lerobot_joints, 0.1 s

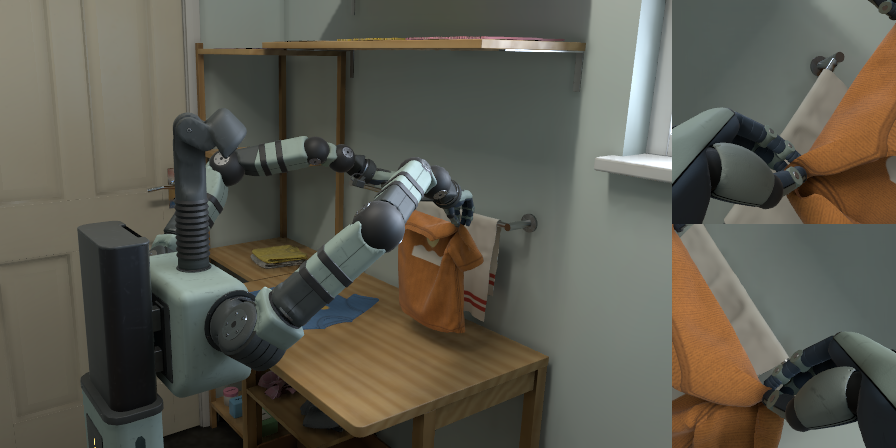R joints 141 28 59 75 41 -13 -51, 652 -140 351, 39 13 -91, 85 33 41, 0, tips 13 37 102, 19 48 105, 4 46 104, -10 43 102. L joints 142 17 57 71 38 -14 -42, 652 58 356, 38 -15 -91, -84 35 -41, 0, tips 14 -36 103, 18 -49 105, 4 -48 105, -10 -43 102. Torso joints 566. Base. Camera -437 -1176 726, 56 79 -25, 82 -58 1
{"right_j1.pos": 141.4, "right_j2.pos": 28.3, "right_j3.pos": 59.0, "right_j4.pos": 74.8, "right_j5.pos": 41.0, "right_j6.pos": -12.5, "right_j7.pos": -50.6, "right_grip.pos": 0, "right_thumb_x.pos": 13.5, "right_thumb_y.pos": 37.4, "right_thumb_z.pos": 102.4, "right_index_x.pos": 18.7, "right_index_y.pos": 47.7, "right_index_z.pos": 105.4, "right_middle_x.pos": 3.8, "right_middle_y.pos": 45.7, "right_middle_z.pos": 104.0, "right_ring_x.pos": -10.5, "right_ring_y.pos": 42.6, "right_ring_z.pos": 101.9, "left_j1.pos": 141.6, "left_j2.pos": 17.3, "left_j3.pos": 57.2, "left_j4.pos": 70.9, "left_j5.pos": 37.6, "left_j6.pos": -13.8, "left_j7.pos": -41.9, "left_grip.pos": 0, "left_thumb_x.pos": 14.1, "left_thumb_y.pos": -36.2, "left_thumb_z.pos": 102.5, "left_index_x.pos": 18.4, "left_index_y.pos": -48.7, "left_index_z.pos": 105.4, "left_middle_x.pos": 3.6, "left_middle_y.pos": -47.9, "left_middle_z.pos": 104.6, "left_ring_x.pos": -10.3, "left_ring_y.pos": -43.0, "left_ring_z.pos": 102.4, "t1.pos": 565.5, "forward.pos": 0.0, "left.pos": 0.0, "turn_left.pos": 0.0}

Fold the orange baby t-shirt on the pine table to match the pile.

{"right_j1.pos": 140.9, "right_j2.pos": 27.9, "right_j3.pos": 58.9, "right_j4.pos": 73.8, "right_j5.pos": 40.7, "right_j6.pos": -12.9, "right_j7.pos": -51.0, "right_grip.pos": 0, "right_thumb_x.pos": 14.9, "right_thumb_y.pos": 50.3, "right_thumb_z.pos": 96.4, "right_index_x.pos": 16.9, "right_index_y.pos": 36.9, "right_index_z.pos": 100.9, "right_middle_x.pos": 3.2, "right_middle_y.pos": 43.3, "right_middle_z.pos": 102.6, "right_ring_x.pos": -10.5, "right_ring_y.pos": 42.6, "right_ring_z.pos": 101.9, "left_j1.pos": 141.3, "left_j2.pos": 16.9, "left_j3.pos": 57.0, "left_j4.pos": 69.9, "left_j5.pos": 37.3, "left_j6.pos": -14.2, "left_j7.pos": -42.2, "left_grip.pos": 0, "left_thumb_x.pos": 15.0, "left_thumb_y.pos": -50.1, "left_thumb_z.pos": 96.4, "left_index_x.pos": 17.3, "left_index_y.pos": -37.7, "left_index_z.pos": 101.1, "left_middle_x.pos": 3.8, "left_middle_y.pos": -43.0, "left_middle_z.pos": 102.4, "left_ring_x.pos": -10.3, "left_ring_y.pos": -43.4, "left_ring_z.pos": 102.4, "t1.pos": 565.5, "forward.pos": 0.0, "left.pos": 0.0, "turn_left.pos": 0.0}
